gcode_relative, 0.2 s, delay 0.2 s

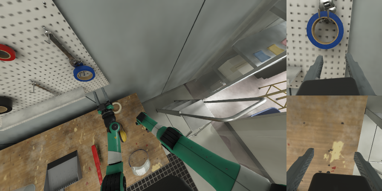R 332 -55 82, 0 0 -100, 0 -100 0, 80. L 582 123 401, 100 3 5, 3 -99 15, 44. Camera 251 -24 942, 33 -15 -93, -43 -90 0

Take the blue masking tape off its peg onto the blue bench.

T2 G91 G1 X5.9 Y-1.0 Z5.6 A-0.1 B-1.6 C-0.1 S44.0
